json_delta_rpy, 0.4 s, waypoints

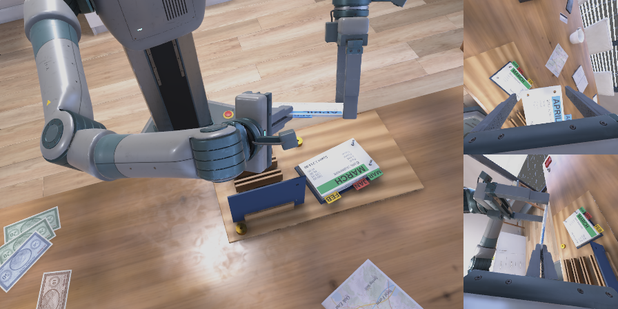R 612 108 263, -48 69 -54, 49 -29 -82, 4. L 642 228 251, 50 -29 -82, 71 -41 57, 128. Base. Camera 1074 -149 868, -57 16 -81, 41 90 -11

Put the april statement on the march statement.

{"right": {"position": {"x": -0.2, "y": 0.1, "z": 0.1}, "grip": 0.00}, "left": {"position": {"x": 1.0, "y": -0.9, "z": -3.2}}, "base": {"forward": 0.0, "left": 0.1, "turn_left": 0.0}}
